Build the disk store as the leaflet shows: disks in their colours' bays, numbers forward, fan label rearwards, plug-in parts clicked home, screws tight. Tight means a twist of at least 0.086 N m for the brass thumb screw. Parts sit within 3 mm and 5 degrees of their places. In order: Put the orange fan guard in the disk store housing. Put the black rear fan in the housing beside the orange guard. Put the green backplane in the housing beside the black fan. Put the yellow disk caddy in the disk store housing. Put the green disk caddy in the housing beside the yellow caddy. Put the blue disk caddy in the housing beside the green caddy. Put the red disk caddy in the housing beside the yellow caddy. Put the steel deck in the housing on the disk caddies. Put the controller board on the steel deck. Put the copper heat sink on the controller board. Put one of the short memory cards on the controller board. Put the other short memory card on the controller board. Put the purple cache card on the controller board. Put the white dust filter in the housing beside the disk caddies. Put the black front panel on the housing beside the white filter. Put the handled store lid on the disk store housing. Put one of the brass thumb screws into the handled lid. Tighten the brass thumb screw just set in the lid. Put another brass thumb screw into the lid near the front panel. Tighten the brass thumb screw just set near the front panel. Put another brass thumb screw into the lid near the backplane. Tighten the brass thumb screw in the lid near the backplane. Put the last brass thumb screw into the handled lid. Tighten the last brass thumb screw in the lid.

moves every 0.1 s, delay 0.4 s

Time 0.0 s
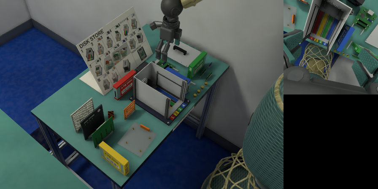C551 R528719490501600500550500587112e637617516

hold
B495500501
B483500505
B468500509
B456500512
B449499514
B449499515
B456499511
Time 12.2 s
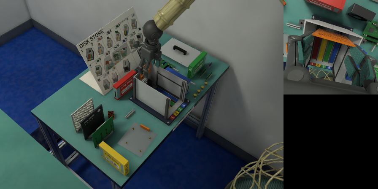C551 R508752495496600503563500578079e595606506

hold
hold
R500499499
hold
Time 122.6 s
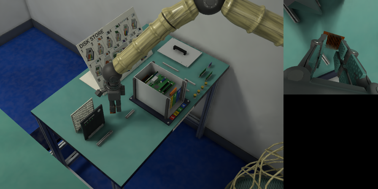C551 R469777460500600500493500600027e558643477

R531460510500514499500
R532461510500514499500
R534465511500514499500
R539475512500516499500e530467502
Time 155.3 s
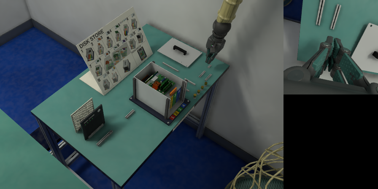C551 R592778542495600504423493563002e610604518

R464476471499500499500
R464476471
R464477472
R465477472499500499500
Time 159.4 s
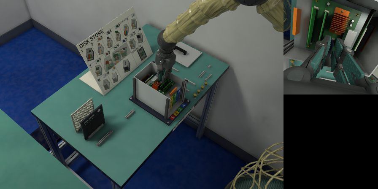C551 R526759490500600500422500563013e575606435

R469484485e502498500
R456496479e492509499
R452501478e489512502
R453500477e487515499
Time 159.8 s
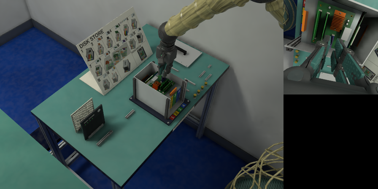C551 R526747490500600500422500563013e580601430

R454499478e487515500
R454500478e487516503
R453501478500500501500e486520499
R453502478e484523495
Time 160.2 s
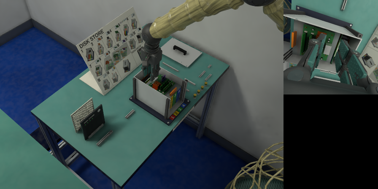C551 R507745481500600500422500563032e578603430

R453502477e484522504
R453503478e484524506
R454504479500500501500
R454504478
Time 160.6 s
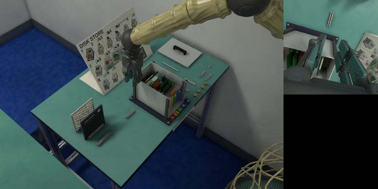C551 R487746471500600500422500563032e572611429

R453503477501500502500
R453503478
R453504478
R455506479
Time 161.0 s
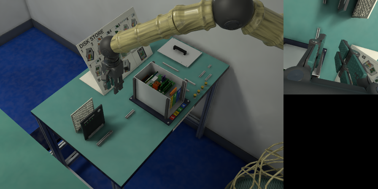C551 R466747462500600501422500563032e564623429

R458510480
R466511484
R477511489
R487507494
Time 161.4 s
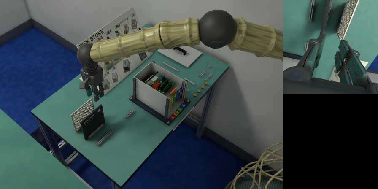C551 R446748452500600502422499563032e556641430

R495503498
hold
hold
R500505500500500501495
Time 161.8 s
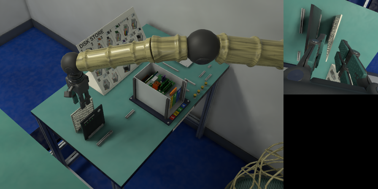C551 R433752446499600502422498563032e549662433

R499512499
R499516499
R499516500
R500514500
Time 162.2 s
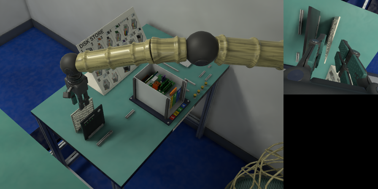C551 R432753445499600501422498563032e549665434

R500511500
R500505500
hold
R500499499
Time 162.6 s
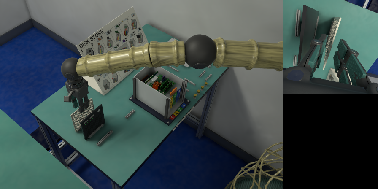C551 R431760445498600502422498563027e548668435

R500499499499500500473
hold
hold
hold
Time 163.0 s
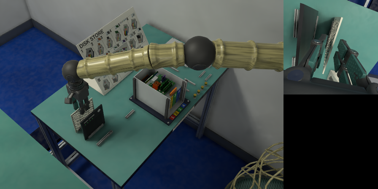C551 R431762445498600501422498563027e548670435

hold
hold
R501491500
R501480500e502488494
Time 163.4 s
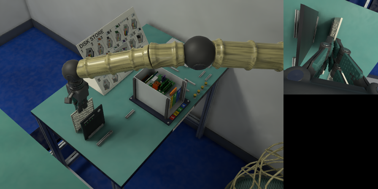C551 R431762445498600501422498563002e548670435

R503466500e504478493
R508459500
R516454503
R523454505501500499500
R526455505
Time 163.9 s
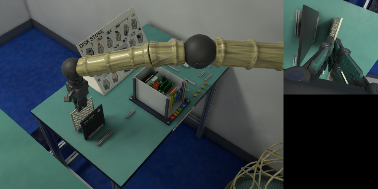C551 R431758445498600500422498563002e548668434

R528457505
R532460506
R537464508500501498500e526449498
R542471509e528450500
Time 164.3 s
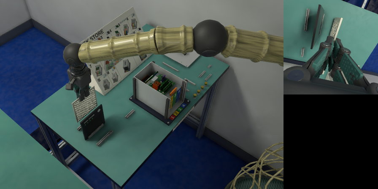C551 R438740447498600501423498563002e553648430

R545479510e530452504
R548487510501500498500e531455508
R550491510e531460505
R551494510e530465499
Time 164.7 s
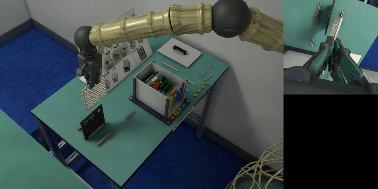C551 R451723449498600501423498564002e564624427

R551496510e529469498
R551497510500499498500e529471498
R551497510
R550497511501500498500
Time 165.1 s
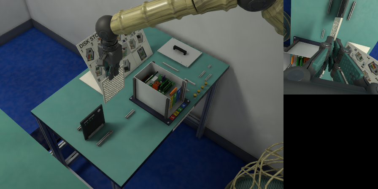C551 R469716453499600502423498564002e578604428

R551497511
R551497510
R550496510e529479499
R550497511500500498500
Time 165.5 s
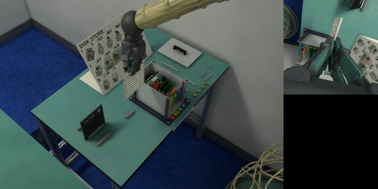C551 R494714458500600502422499563002e591591427

R550499510501500498500
R546505509
R538511508
R522516505e501500502
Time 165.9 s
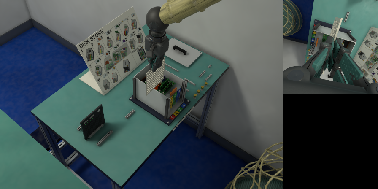C551 R516712463501600503422499563002e605580428

R507517502
R500512499
R500503499500500499500
R501499500
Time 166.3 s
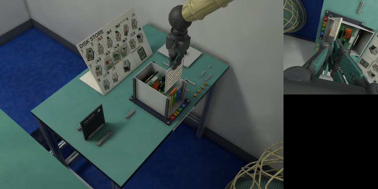C551 R536714467502600504422499563002e615574429

hold
hold
hold
R500500499
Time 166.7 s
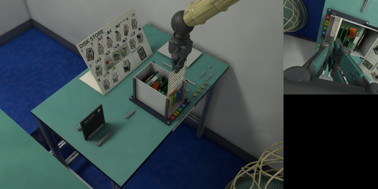C551 R538719467503600504422500563002e613575429

R500500499
hold
hold
R499500500
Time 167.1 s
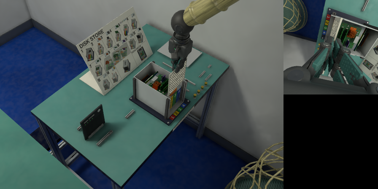C551 R538719467503600504422500563002e613575430

R499501501
R499503501
R500504500
R500504499
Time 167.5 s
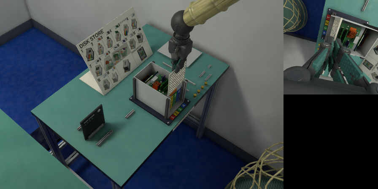C551 R538719467503600504422500563002e612575429

R499504498
R499504498
R499504499500500500500
R500505500499500501500
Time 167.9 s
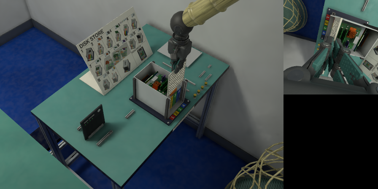C551 R537721468503600504422500563002e611576430

R501505501498500502500
R502504502498500502500
R502503502498500502500
R502504502498500502500
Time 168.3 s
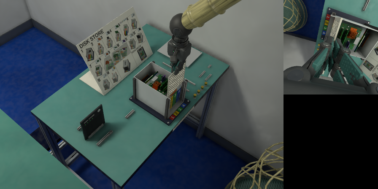C551 R537722467504600505422500563002e610577429

R502504502498500502500
R502505502
R501503501499500501500
hold
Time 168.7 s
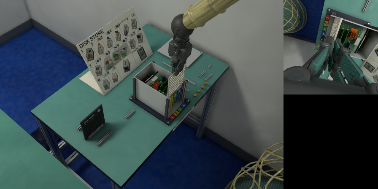C551 R538724468502600503422500563002e610576434

hold
R500500500
hold
R501500501
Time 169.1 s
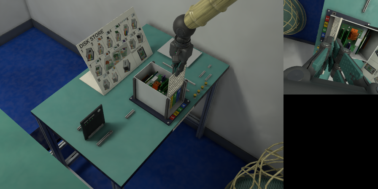C551 R539726469500600500422500563002e610576438

hold
hold
hold
R500509500
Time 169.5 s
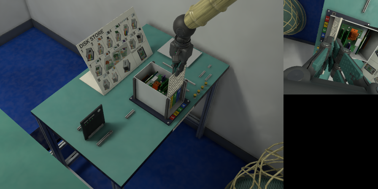C551 R539726469500600500422500563002e610576438

R500519500
R500526501
R499528501e480513507
R500529500e479514506
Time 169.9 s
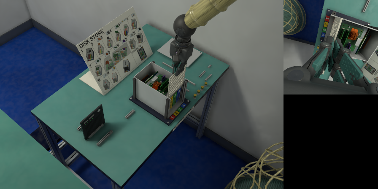C551 R539726469500600500422500563002e610576439

R500530500e479515506
R500530500e480516508
R500529500e480516509
R500528500e481516508
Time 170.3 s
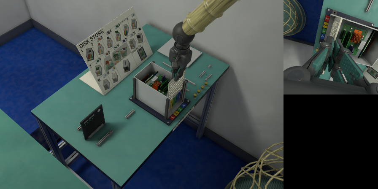C551 R539737470500600499423500563002e603580442

R500525500e482515508
R500519500e487512506
R500512501e491508503
R500506501e496504502
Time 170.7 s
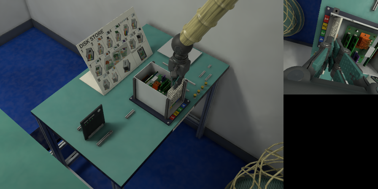C551 R539750469500600500422500563002e594587446

Re498502500
hold
hold
R500500500
